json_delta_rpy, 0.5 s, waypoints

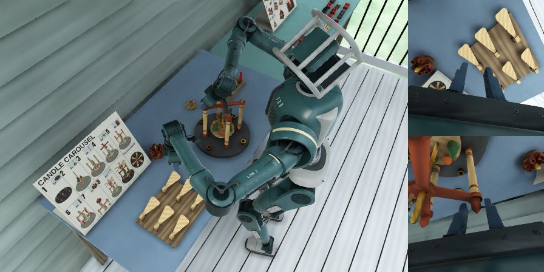R 424 3 240, 46 -20 -87, 40 92 0, 32. L 449 297 183, 0 0 -100, -37 93 0, 32. Base. Camera 120 934 1249, 20 -59 -78, -95 -32 0

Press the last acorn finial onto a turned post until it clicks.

{"right": {"position": {"x": -6.6, "y": -9.7, "z": 39.9}, "rotation": {"roll": -0.2, "pitch": 0.1, "yaw": 0.1}, "grip": 0.42}, "left": {"position": {"x": -0.1, "y": 0.0, "z": 0.0}, "rotation": {"roll": -0.1, "pitch": 0.0, "yaw": -0.5}}, "base": {"forward": 0.0, "left": 0.1, "turn_left": 0.0}}
